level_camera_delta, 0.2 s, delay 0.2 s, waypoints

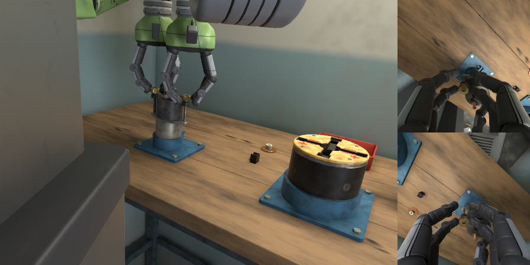R -14 139 599, 0 100 0, -100 0 -8, 18, tips 18 -17 147, 18 17 147, -18 18 147, -18 -18 147. L -88 139 683, 0 100 0, 100 0 8, 18, tips 18 17 146, 18 -16 147, -18 -18 146, -18 18 147. Camera 274, 2 34 94, 100 -7 0

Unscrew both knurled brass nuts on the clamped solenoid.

R503500499500487500482t500512495i500484493m500481492r500518492 L499499500500486500484t500492498i500513495m500511496r500487495
